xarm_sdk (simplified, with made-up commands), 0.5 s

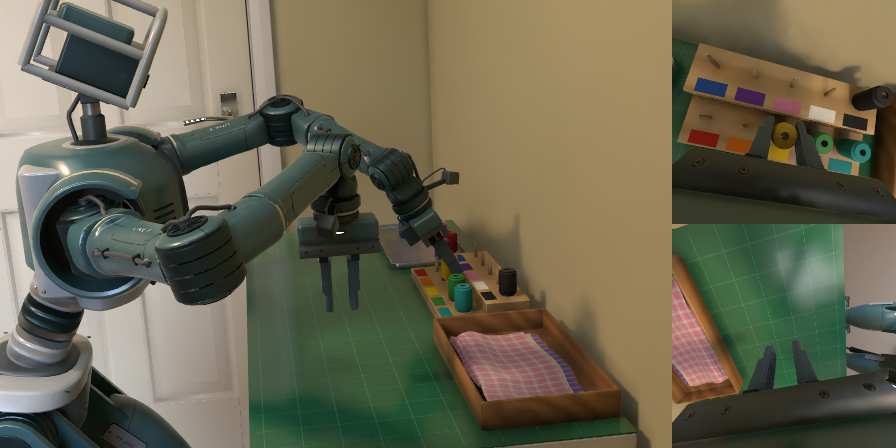R 380 -260 133, 0 0 -100, -100 1 0, 24. L 614 75 64, 50 0 -87, 1 -100 0, 28. Base. Camera 262 -1543 582, 9 96 -25, 99 -11 -6
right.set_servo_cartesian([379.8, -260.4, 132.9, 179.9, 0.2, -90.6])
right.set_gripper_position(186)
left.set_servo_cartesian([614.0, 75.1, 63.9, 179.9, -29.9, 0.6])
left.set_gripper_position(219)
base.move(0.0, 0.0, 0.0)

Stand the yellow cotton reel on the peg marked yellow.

right.set_servo_cartesian([380.0, -260.1, 132.8, 179.9, 0.2, -90.6])
left.set_servo_cartesian([613.9, 75.3, 45.7, 179.9, -29.9, 0.6])
left.set_gripper_position(0)
